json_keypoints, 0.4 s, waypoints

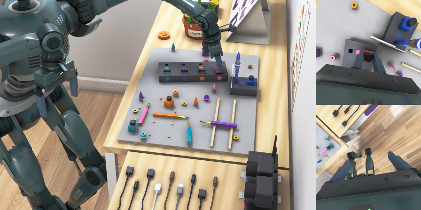R 368 -195 1089, 0 0 -100, 0 -100 0, 110. L 459 549 873, 22 17 -96, 62 -79 0, 27. Base. Camera 1330 -985 1967, -49 64 -59, 80 60 -1
{"right": {"points": [368.3, -194.5, 1208.8, 368.3, -129.5, 1088.8, 368.3, -259.5, 1088.9]}, "left": {"points": [432.6, 528.4, 987.9, 473.3, 530.9, 872.6, 444.3, 567.7, 872.8]}, "base": [0.0, 0.0, 0.000]}

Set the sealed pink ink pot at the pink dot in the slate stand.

{"right": {"points": [368.3, -194.4, 1208.9, 368.2, -129.4, 1088.9, 368.2, -259.4, 1088.9]}, "left": {"points": [432.3, 527.6, 977.7, 464.9, 541.4, 862.6, 452.6, 557.2, 862.8]}, "base": [-0.3, 0.1, 0.000]}
